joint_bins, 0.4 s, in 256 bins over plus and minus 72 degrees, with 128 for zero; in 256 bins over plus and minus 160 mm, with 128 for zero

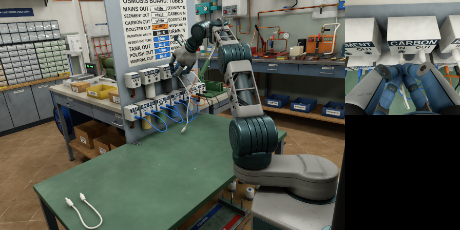R joints -30 72 32 46 -49 55 149, 733 -163 315, 69 -4 -72, -55 -67 -49, 0, tips 0 -7 160, 11 0 160, 0 12 157, -12 0 157. Torso joints 580. Base. Camera -109 712 538, 67 -66 -34, -72 -69 -8

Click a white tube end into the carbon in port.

126 129 130 128 131 127 126 0 128 128 128 128 128 128 128 128 128 128 128 128 128 128 128 128
